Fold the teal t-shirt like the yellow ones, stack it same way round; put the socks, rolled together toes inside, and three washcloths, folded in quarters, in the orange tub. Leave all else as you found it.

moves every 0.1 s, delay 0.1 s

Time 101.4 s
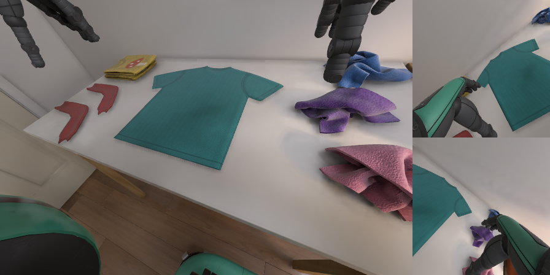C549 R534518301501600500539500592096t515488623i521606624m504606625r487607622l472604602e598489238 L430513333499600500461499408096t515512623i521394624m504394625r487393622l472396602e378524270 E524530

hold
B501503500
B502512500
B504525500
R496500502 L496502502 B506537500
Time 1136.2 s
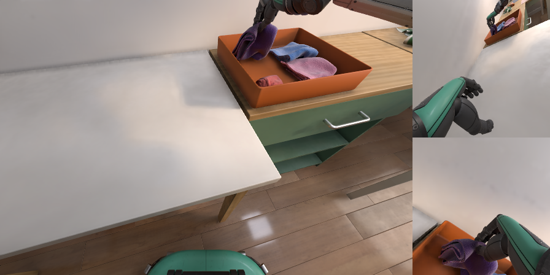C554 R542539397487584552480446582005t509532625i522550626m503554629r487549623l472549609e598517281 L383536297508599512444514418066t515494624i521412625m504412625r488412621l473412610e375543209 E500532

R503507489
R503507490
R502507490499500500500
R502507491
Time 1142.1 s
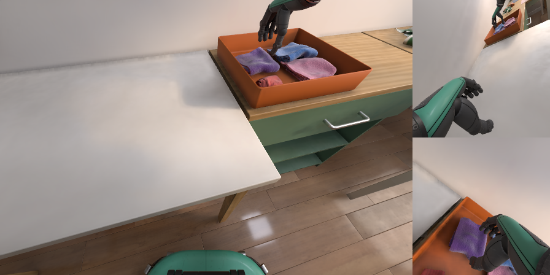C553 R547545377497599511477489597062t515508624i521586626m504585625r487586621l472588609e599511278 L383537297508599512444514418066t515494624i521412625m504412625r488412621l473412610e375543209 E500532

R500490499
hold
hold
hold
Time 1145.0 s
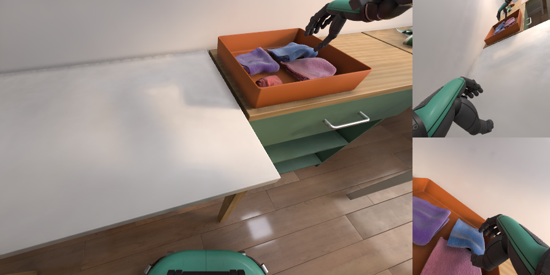C553 R587546389491593536478463590051t515514624i521580626m504581625r487581621l472583610e612521268 L383537297508599512444514418066t515494624i521412625m504412625r488412621l473412610e375543209 E500532

R495501495 B504491502
R493500494 B504489503
R493499492500501500500 B505488503
R492500492 B506487503
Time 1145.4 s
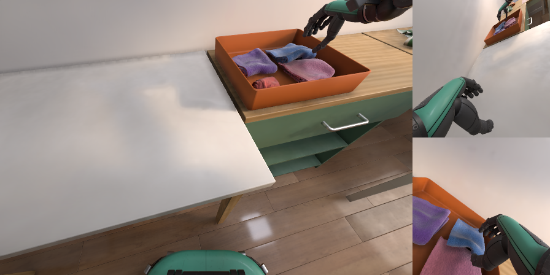C554 R585546387492593536479463590051t515514624i521580626m504581625r487581621l472583610e613520266 L383536297508599512444514418066t515494624i521412625m504412625r488412621l473412610e374543209 E500532

R491500493 B506486503
R491500492500501500500 B507485503
R491500491 B507486504
R491500492 B506486504
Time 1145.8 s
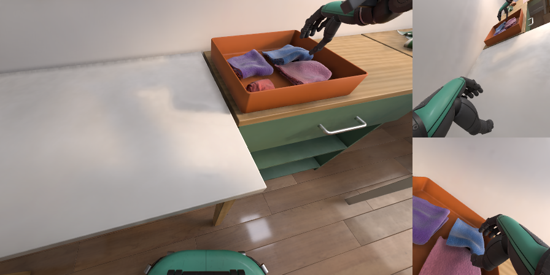C554 R581546383492593537480462591051t515514624i521580626m504581625r487581621l472583610e614520263 L383536297508599512444514418066t515494624i521412625m504412625r488412621l473412610e374543209 E500532

R491500493 B505487503
R492499492500501500500 B505488502
R493500493 B505489502
R493500495 B505490503
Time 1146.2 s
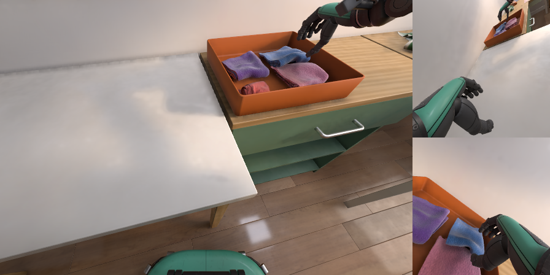C554 R578546380493593537481463591051t515514624i521580626m504581625r487581621l472583610e616520262 L383536297508599512444514418066t515494624i521412625m504412625r488412621l473412610e375543209 E500532

R494499496 B504492502
R495499496 B503494501
Re500497500 B501496501
hold
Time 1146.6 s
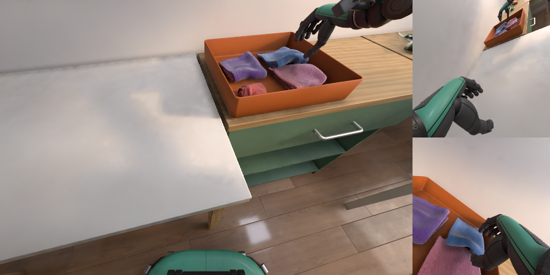C554 R575546378493593537481463591051t515514624i521580626m504581625r487581621l472583610e617520261 L383536297508599512444514418066t515494624i521412625m504412625r488412621l473412610e375543209 E500532

hold
hold
hold
hold
hold
